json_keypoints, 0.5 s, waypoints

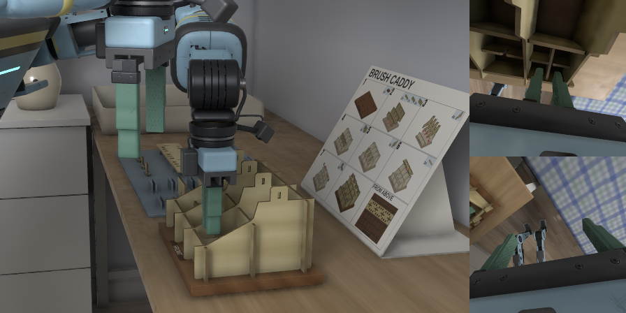R 462 -276 1042, 0 1 -100, 1 -100 -1, 110. L 496 4 847, 0 0 -100, 35 -94 0, 18. Base. Camera 637 -994 1200, -10 96 -24, 99 11 2
{"right": {"points": [462.8, -276.7, 1162.1, 461.6, -211.0, 1042.5, 462.9, -341.0, 1041.7]}, "left": {"points": [495.9, 3.7, 967.3, 502.2, -14.2, 847.4, 489.2, 21.2, 847.3]}, "base": [0.0, 0.0, 0.000]}

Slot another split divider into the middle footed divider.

{"right": {"points": [462.6, -276.6, 1161.5, 461.5, -211.0, 1041.9, 462.7, -341.0, 1041.2]}, "left": {"points": [473.2, 75.3, 1011.9, 472.3, 56.6, 891.9, 472.8, 94.4, 892.0]}, "base": [-0.2, -0.2, 0.000]}
